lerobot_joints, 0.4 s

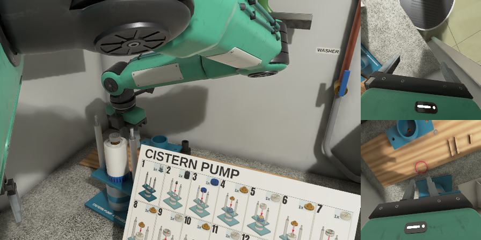R joints 56 53 -83 95 60 -74 -76, 566 -342 927, 7 -10 -99, -83 -55 0, 32. L joints 13 10 -54 116 18 -115 61, 347 3 942, 0 0 -100, 0 100 0, 110. Torso joints 836. Base. Camera -203 -198 1402, 83 -32 -46, -36 -93 0
{"right_j1.pos": 56.3, "right_j2.pos": 52.5, "right_j3.pos": -82.7, "right_j4.pos": 95.3, "right_j5.pos": 60.1, "right_j6.pos": -73.9, "right_j7.pos": -76.4, "right_grip.pos": 29, "left_j1.pos": 13.4, "left_j2.pos": 9.8, "left_j3.pos": -54.5, "left_j4.pos": 116.1, "left_j5.pos": 18.2, "left_j6.pos": -115.0, "left_j7.pos": 61.2, "left_grip.pos": 100, "t1.pos": 836.0, "forward.pos": 0.0, "left.pos": 0.0, "turn_left.pos": 0.0}

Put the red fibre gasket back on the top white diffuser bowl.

{"right_j1.pos": 54.7, "right_j2.pos": 51.4, "right_j3.pos": -82.0, "right_j4.pos": 90.9, "right_j5.pos": 62.5, "right_j6.pos": -71.8, "right_j7.pos": -77.3, "right_grip.pos": 66, "left_j1.pos": 13.4, "left_j2.pos": 9.7, "left_j3.pos": -54.5, "left_j4.pos": 116.0, "left_j5.pos": 18.2, "left_j6.pos": -115.0, "left_j7.pos": 61.2, "left_grip.pos": 100, "t1.pos": 836.0, "forward.pos": 0.1, "left.pos": -0.1, "turn_left.pos": 0.0}
